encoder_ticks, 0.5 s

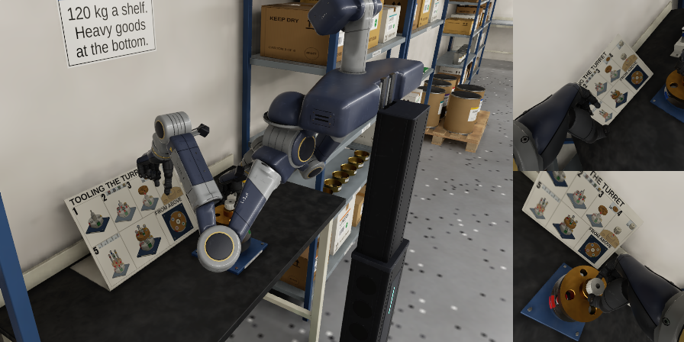R joints -6 34 -68 104 -3 -103 67, 363 87 191, -1 1 -100, 99 11 -1, 18, tips 16 23 124, 16 69 125, 7 45 63, -10 42 56, -22 41 51. L joints 82 57 -56 118 68 -96 2, 405 332 341, 0 0 -100, -97 26 0, 24, tips 15 -19 125, 15 -74 125, 6 -43 74, -10 -40 66, -21 -39 60. Torso joints 755. Base. Camera -391 1029 892, 51 -74 -44, -81 -58 2
1981,2432,1276,3236,2019,881,2811,18,16,23,124,16,69,125,7,45,63,-10,42,56,-22,41,51,2986,2697,1416,3393,2824,961,2067,24,15,-19,125,15,-74,125,6,-43,74,-10,-40,66,-21,-39,60,755,0,0,2048

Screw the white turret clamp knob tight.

1955,2435,1291,3222,2007,854,2850,3,17,35,123,17,59,123,7,45,63,-10,44,55,-22,42,51,2986,2696,1416,3394,2824,961,2069,24,15,-19,125,15,-74,125,6,-44,73,-10,-40,66,-21,-39,60,755,0,0,2048
